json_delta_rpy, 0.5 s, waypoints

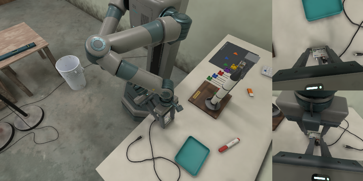R 354 458 835, -8 78 -62, 100 9 0, 23. L 327 505 817, -2 26 -97, 100 9 0, 72. Camera 681 664 1612, -35 -45 -82, -79 61 0

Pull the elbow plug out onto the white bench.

{"right": {"position": {"x": 0.1, "y": 3.2, "z": -9.7}, "rotation": {"roll": 0.3, "pitch": -0.3, "yaw": -0.4}}, "left": {"position": {"x": 0.3, "y": -0.2, "z": -0.1}, "rotation": {"roll": 0.0, "pitch": -0.1, "yaw": 0.0}, "grip": 0.48}}
